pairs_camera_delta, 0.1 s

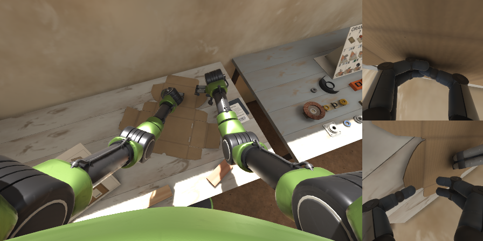R 124 -148 1016, -39 8 92, -90 -25 -36, 36, tips 0 -21 126, 12 32 131, -12 32 131. L -19 -155 1079, 38 -13 92, -91 -23 34, 0, tips 0 2 126, 12 1 119, -12 -1 129. Base. Camera 902, 0 -44 -90

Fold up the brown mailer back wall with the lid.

R: position x=+23 y=+15 z=+20 rotation rx=+0.0 ry=-0.3 rz=+0.3 grip=+4 thumb thumb_x=+0 thumb_y=-7 thumb_z=+3 index index_x=+0 index_y=-1 index_z=+0 middle middle_x=+0 middle_y=-1 middle_z=+0 | L: position x=-4 y=+14 z=+13 rotation rx=+0.0 ry=-0.2 rz=-0.1 thumb thumb_x=+0 thumb_y=-10 thumb_z=-7 index index_x=+0 index_y=+3 index_z=+7 middle middle_x=+0 middle_y=+7 middle_z=-5 | base forward=+0 left=+0 turn_left=+0.0
